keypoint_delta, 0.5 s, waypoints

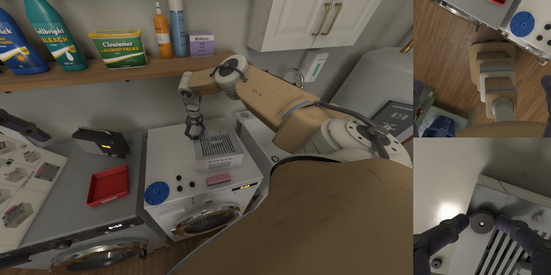R -58 519 542, 0 100 0, 89 0 46, 27, tips 0 -22 146, 0 21 146. L -338 161 119, 0 100 0, 71 0 71, 126, tips 0 75 146, 0 -74 147. Base. Head -45 44. Camera 647, 0 70 72, 100 0 0

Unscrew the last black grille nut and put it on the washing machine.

R501500500498500553501500445t500497500i500504500 L500500500500500500500500500 B500500500
